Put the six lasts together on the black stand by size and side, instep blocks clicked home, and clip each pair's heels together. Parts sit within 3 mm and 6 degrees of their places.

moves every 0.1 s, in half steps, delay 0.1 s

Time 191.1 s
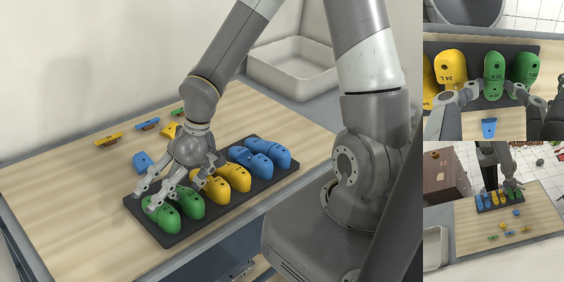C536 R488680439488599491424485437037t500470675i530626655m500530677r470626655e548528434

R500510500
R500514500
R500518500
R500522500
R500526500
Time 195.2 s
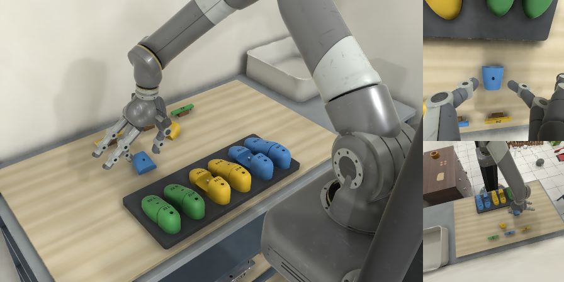C536 R455683479490599493423487438061t500456676i530625657m500541678r470624657e533550452

R500526500
hold
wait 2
Rt500508500m500492500
Rt500512500m500488500
Rt500512500m500488500
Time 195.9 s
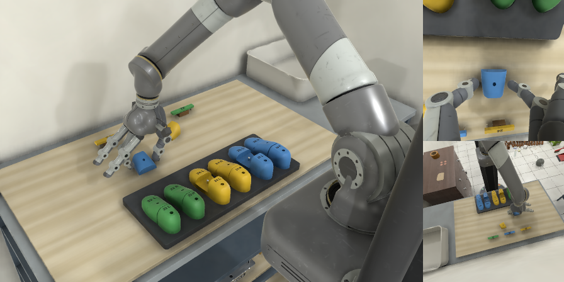C536 R455688479489599493423487438059t500457676i530625657m500540678r470624657e531554454

Rt500511500m500490500
Rt500511497i500496503m500481494r500498502
Rt500524491i500493506m500461483r500495504
Rt500534485i500493506m500446471r500493506
Ri500492506m500448473r500492506
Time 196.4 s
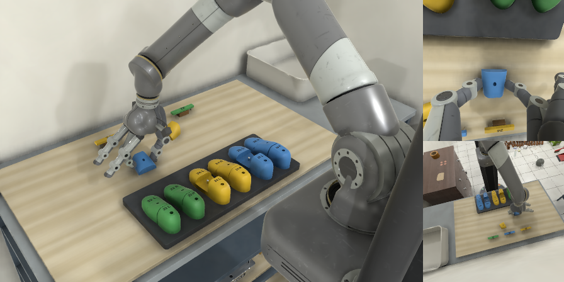C536 R455688479489599493423487438044t500465676i530622659m500533678r470623658e531554454

Rt500536485i500492506m500446472r500492506
Ri500492506r500492506
Ri500492505r500492505
Ri500492505r500492505
Ri500492505r500492505
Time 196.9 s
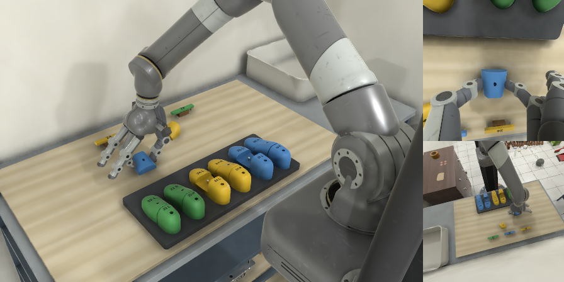C536 R455688479489599493423487438043t500466675i530610668m500532678r470611667e531554454

Ri500516488r500513491
Ri500519486r500516489
Ri500519486r500516488
Ri500509492r500510492
hold
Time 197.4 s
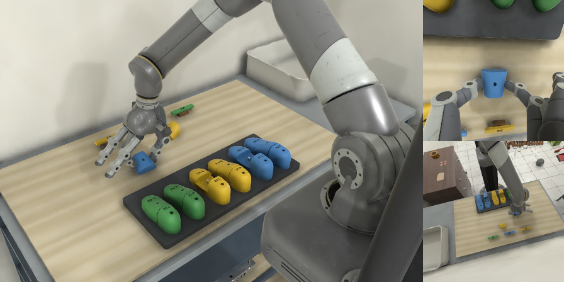C536 R455688479489599493423487438043t500466675i530622659m500532678r470621660e531554454

hold
hold
hold
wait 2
R502474498500502500500
R508446500500510500500
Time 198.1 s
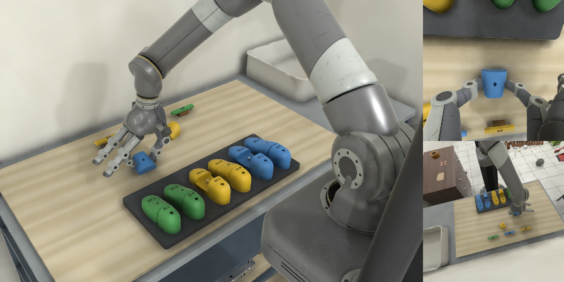C536 R455687478489599493423487438043t500466675i530626655m500532678r470626655e531554454

R533434500500536500500
R559440499498566500500
R574450498498584500500
R580460499500592500500
R580470499500594500500
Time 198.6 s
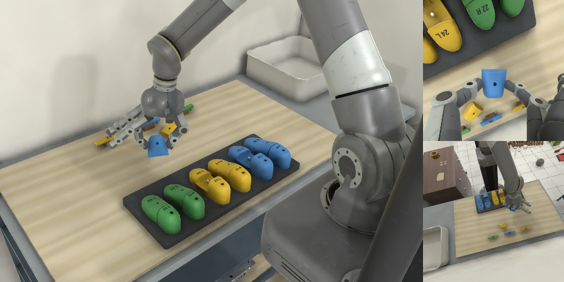C536 R469672479487599500402487486043t500466675i530626655m500532678r470626655e540538444

R580474499498594502500
R580478499498594500500
R580480499498596500500
R578484498498596500500
R580486499498594498500
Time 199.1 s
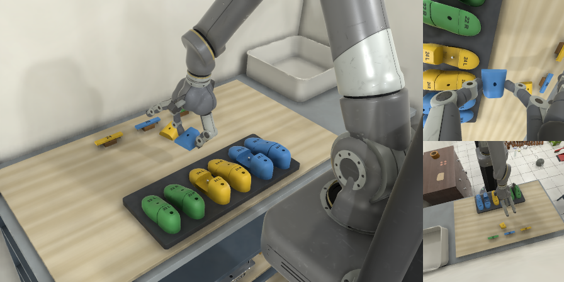C536 R491665479490599510430486570043t500466675i530626655m500532678r470626655e545525426

R579488501498594498500
R577490500500596500500
R579496501500596498500
R579500501498596498500
R577504500498596500500
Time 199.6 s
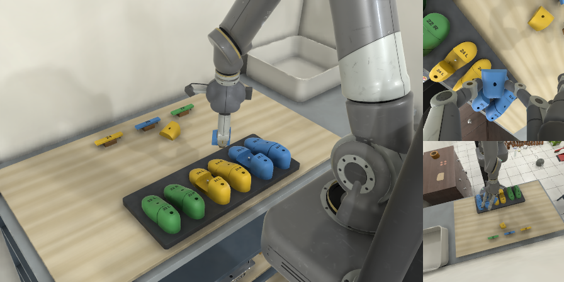C536 R513663479501599513513487598043t500466675i530626655m500532678r470626655e546520415

R577512502498592500500
R567530502498578498500
R550546503498560498500
R526552501500534498500
R508548500
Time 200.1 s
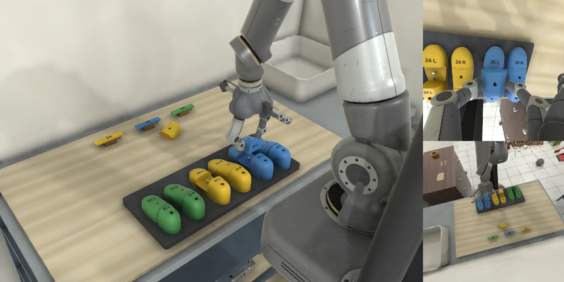C536 R530671480509599508575488565043t500466675i530626655m500532678r470626655e543522417

R500528500500500500500
hold
hold
hold
R500500498
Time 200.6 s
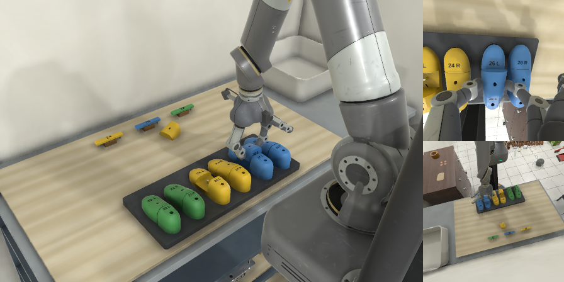C536 R531676480509599508576488564043t500466675i530626655m500532678r470626655e540525422

R501502496500498498500
R503502493501498496500
R503506494501500496500
R500508498500500498500
R500510500
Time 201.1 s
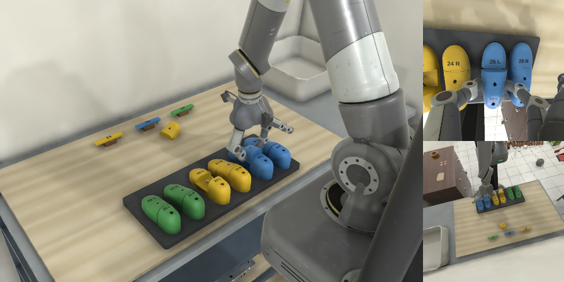C536 R531677479511599508575486564043t500466675i530626655m500532678r470626655e538525421

R500510498
R500510498
R500510500
R500510500
R500510500
